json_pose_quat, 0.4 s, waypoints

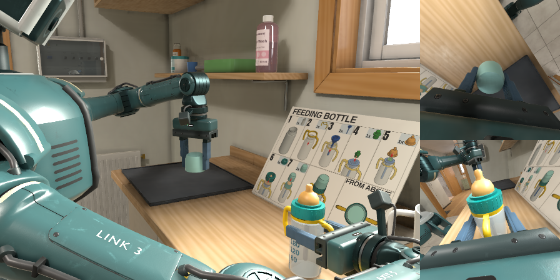R 533 -52 965, -30 95 -9, 95 30 1, 59. L 383 270 1012, 1 1 -100, -76 65 0, 52. Base. Camera 230 -571 1244, 22 96 -19, 97 -22 0
{"right": {"position": [0.533, -0.052, 0.965], "rotation": [0.543, -0.434, -0.595, -0.402], "gripper": 0.059}, "left": {"position": [0.383, 0.270, 1.012], "rotation": [0.005, -0.418, 0.909, 0.002], "gripper": 0.052}, "base": [0.000, 0.000, 0.000]}

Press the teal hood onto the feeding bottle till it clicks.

{"right": {"position": [0.533, -0.052, 0.964], "rotation": [0.542, -0.435, -0.596, -0.401], "gripper": 0.046}, "left": {"position": [0.443, 0.140, 1.048], "rotation": [0.003, -0.391, 0.920, -0.002], "gripper": 0.043}}
